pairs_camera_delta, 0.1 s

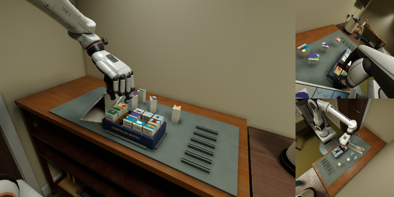R -116 -4 665, -5 89 46, 93 21 -31, 24, tips 21 35 176, 22 98 178, 9 62 104, -14 57 93, -31 55 84. Base. Camera 436, 5 -89 -46

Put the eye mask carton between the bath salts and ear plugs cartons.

position x=+19 y=-22 z=+43 rotation rx=+0.2 ry=-9.4 rz=-6.0 grip=-4 thumb thumb_x=+0 thumb_y=+2 thumb_z=+1 index index_x=+0 index_y=-2 index_z=+0 middle middle_x=+0 middle_y=+0 middle_z=+0 ring ring_x=-1 ring_y=+0 ring_z=+0 little little_x=+0 little_y=+0 little_z=+0 | base forward=+0 left=+0 turn_left=+0.0
